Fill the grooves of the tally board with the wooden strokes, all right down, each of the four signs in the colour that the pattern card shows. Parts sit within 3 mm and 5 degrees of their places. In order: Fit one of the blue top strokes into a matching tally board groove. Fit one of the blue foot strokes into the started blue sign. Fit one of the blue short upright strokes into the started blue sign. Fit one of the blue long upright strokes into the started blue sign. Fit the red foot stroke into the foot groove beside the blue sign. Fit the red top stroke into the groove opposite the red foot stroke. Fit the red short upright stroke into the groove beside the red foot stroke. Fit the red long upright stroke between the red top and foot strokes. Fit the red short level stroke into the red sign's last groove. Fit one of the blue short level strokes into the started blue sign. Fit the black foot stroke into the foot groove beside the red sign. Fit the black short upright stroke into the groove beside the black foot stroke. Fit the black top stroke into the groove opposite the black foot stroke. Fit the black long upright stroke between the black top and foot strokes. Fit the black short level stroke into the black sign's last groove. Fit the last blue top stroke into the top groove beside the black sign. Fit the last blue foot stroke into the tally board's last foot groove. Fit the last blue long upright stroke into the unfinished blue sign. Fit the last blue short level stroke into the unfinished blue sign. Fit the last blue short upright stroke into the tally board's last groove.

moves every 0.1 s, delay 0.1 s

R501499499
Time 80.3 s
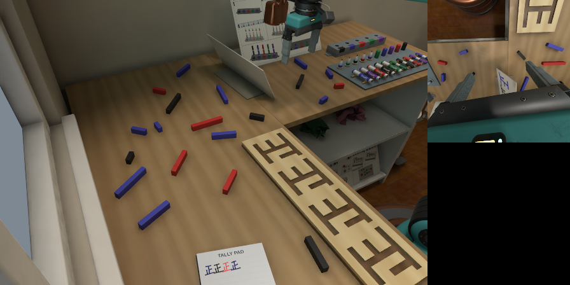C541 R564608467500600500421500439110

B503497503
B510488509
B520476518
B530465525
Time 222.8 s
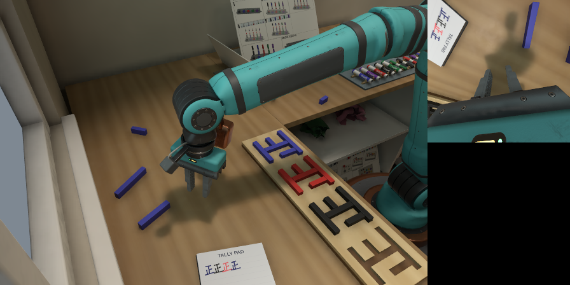C541 R485644368497600496414499551030

R443516498498519500500
R458520499499514500500
R474521499499509501500
R488516499
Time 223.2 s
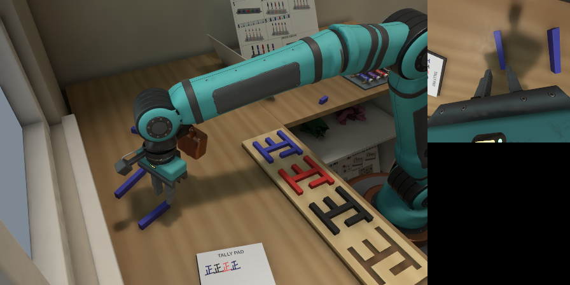C541 R468650368496600495425500566030

R496509499
hold
R501500500500500500500
hold
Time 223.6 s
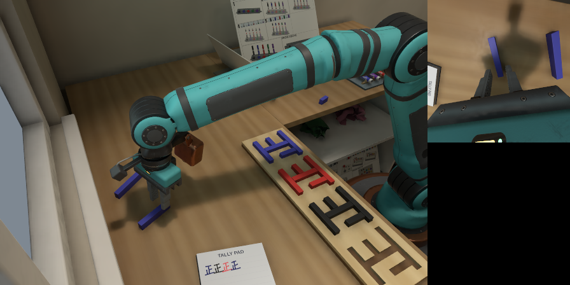C541 R467653368495600495426500567030

hold
R501506500
R501513499
R501517499
R501514499
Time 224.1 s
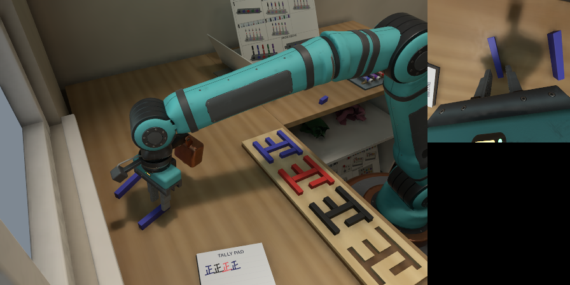C541 R467656368495600495426500567030

R501508500
hold
hold
hold
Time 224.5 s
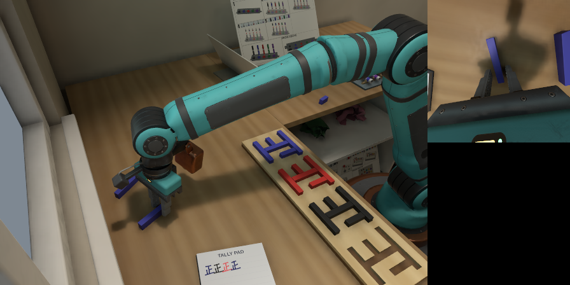C541 R467659368496600495426500567030

R501498500500500500470
hold
hold
hold
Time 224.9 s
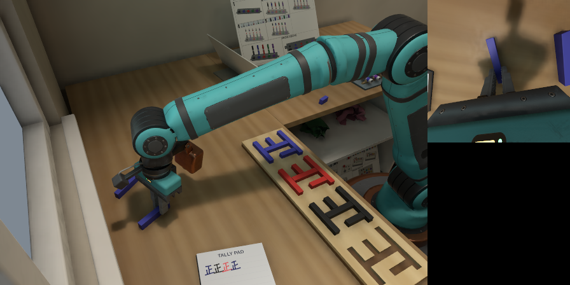C541 R467659368496600495426500567013

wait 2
R502487500
R505475500500499500500
R516461498500496500500
R530457495500492500500
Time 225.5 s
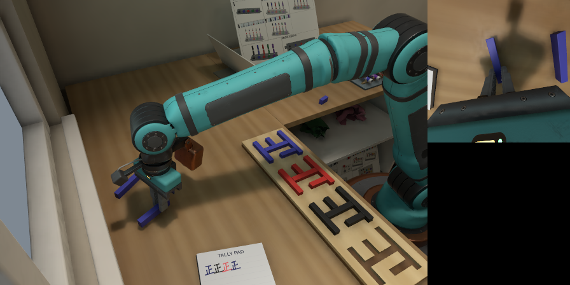C541 R468653367496600495425500566013

R546464489500487500500
R559476485501482500500
R566487481501480500500
R570492480501479500500
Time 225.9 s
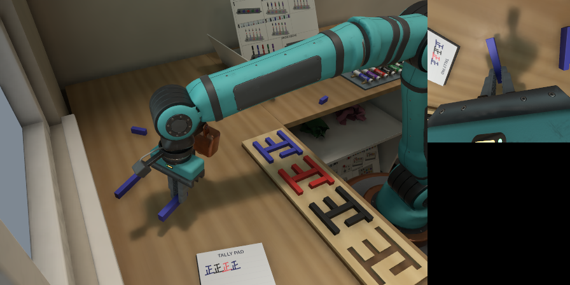C541 R485644362496600495414499551013

R570494480500478499500
R571494480500478499500
R571495480500478499500
R571496480500478500500
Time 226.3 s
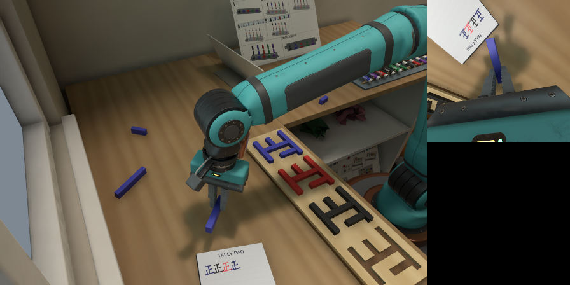C541 R508643355498600495404500528013

R571498480500478500500
R570499480500478499500
R571500480500479499500
R571500480500479499500
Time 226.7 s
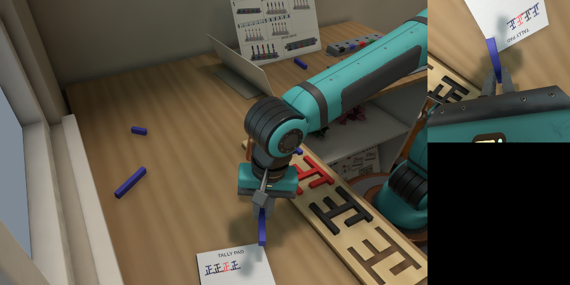C541 R528642349499600494400500506013

R571501480500478499500
R571502480499478499500
R570504480499478499500
R569505480499479500500
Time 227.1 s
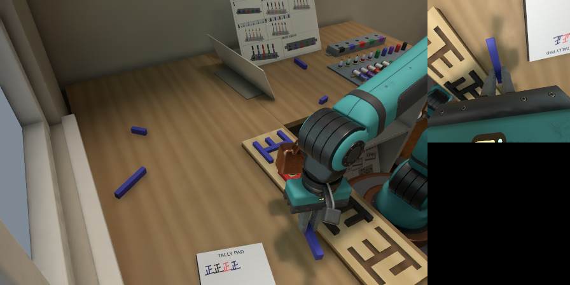C541 R554644340501600494402500478013

R563508482499481500500
R555510484499483500500
R540513488499488499500
R527513491499492499500
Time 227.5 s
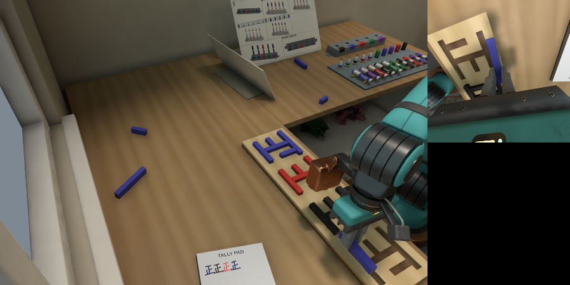C541 R573647334502600494409500459013

R514510495
R507504498500498500500
R503500500
hold
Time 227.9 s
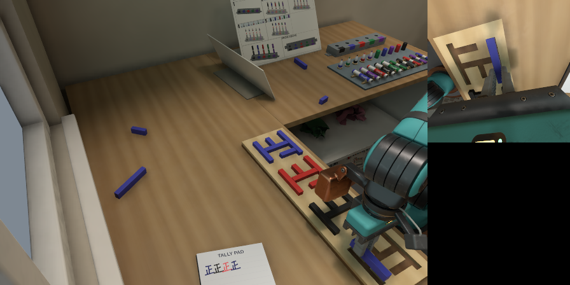C541 R576650333503600494410500456013

hold
R501501500
R501504500
R501509500
R501514500
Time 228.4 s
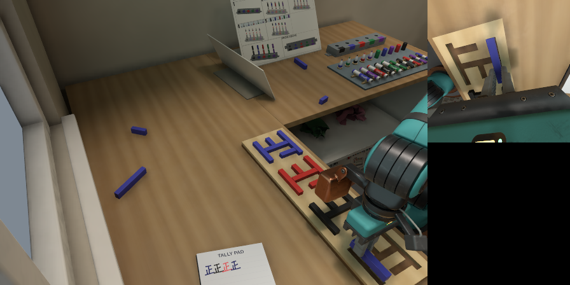C541 R576651333503600494410500455013

R501515500
R501514500
hold
hold
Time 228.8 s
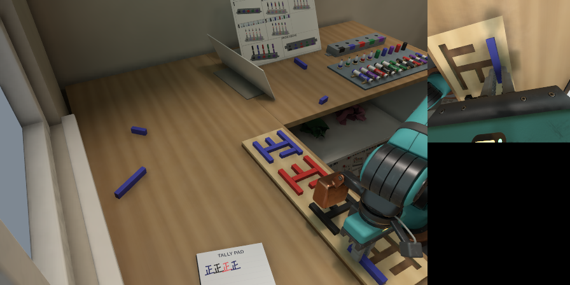C541 R576656333503600494410500455013

R501500500
hold
hold
R501500500500500500517
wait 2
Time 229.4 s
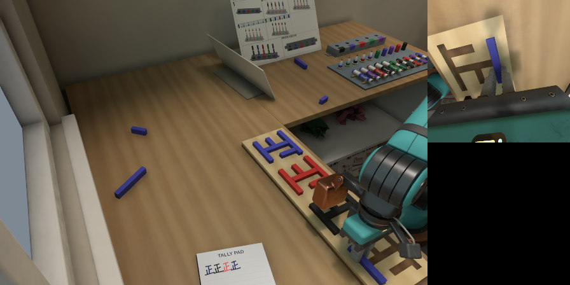C541 R576656333503600494411500455019

hold
R501493501
R500483502
R492472506500502501500
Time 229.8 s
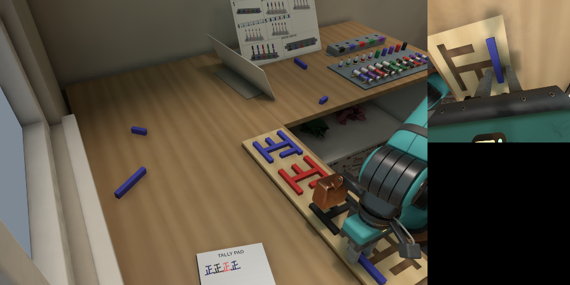C541 R576655333503600494410500455030

R479466512499505501500
R463469518498509501500
R450478524497512501500
R443486527497513502500
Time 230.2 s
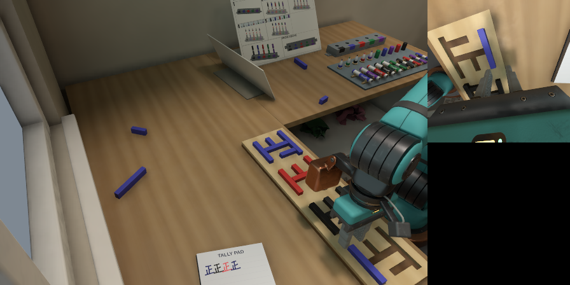C541 R568646338502600492408499461030

R440491529497514502500
R439493529497514502500
R438494529497514502500
R438495529497514502500
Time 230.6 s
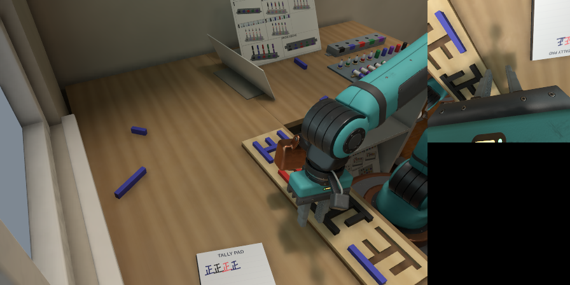C541 R545643349499599488402496478030

R438495529497514502500
R438496529497514502500
R438497529496514501500
R439497529496514501500
